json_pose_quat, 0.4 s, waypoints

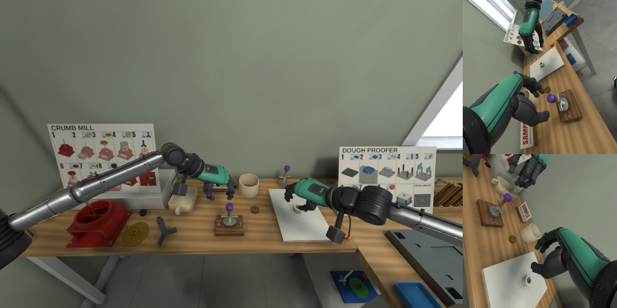R 464 -225 172, 38 0 -93, 69 67 28, 29, tips 15 25 124, 24 69 125, 7 69 126, -9 40 66, -21 39 59. L 476 30 193, 11 -5 -99, -16 98 -7, 40, tips 15 -19 124, 24 -75 126, 6 -74 125, -10 -40 66, -22 -39 59. Base. Camera 116 -1 595, 84 -1 -54, -1 -100 0
{"right": {"position": [0.464, -0.225, 0.172], "rotation": [0.176, 0.399, 0.897, 0.076], "gripper": 0.029, "thumb": [0.015, 0.025, 0.124], "index": [0.024, 0.069, 0.125], "middle": [0.007, 0.069, 0.126], "ring": [-0.009, 0.040, 0.066], "little": [-0.021, 0.039, 0.059]}, "left": {"position": [0.476, 0.030, 0.193], "rotation": [0.055, -0.084, 0.994, -0.030], "gripper": 0.040, "thumb": [0.015, -0.019, 0.124], "index": [0.024, -0.075, 0.126], "middle": [0.006, -0.074, 0.125], "ring": [-0.010, -0.040, 0.066], "little": [-0.022, -0.039, 0.059]}, "base": [0.000, 0.000, 0.000]}

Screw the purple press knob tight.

{"right": {"position": [0.464, -0.226, 0.172], "thumb": [0.015, 0.024, 0.124], "index": [0.024, 0.068, 0.125], "middle": [0.007, 0.070, 0.126], "ring": [-0.010, 0.040, 0.065], "little": [-0.022, 0.040, 0.059]}, "left": {"position": [0.449, 0.105, 0.211], "rotation": [0.150, -0.289, 0.942, -0.081], "thumb": [0.014, -0.019, 0.125], "little": [-0.021, -0.039, 0.059]}}
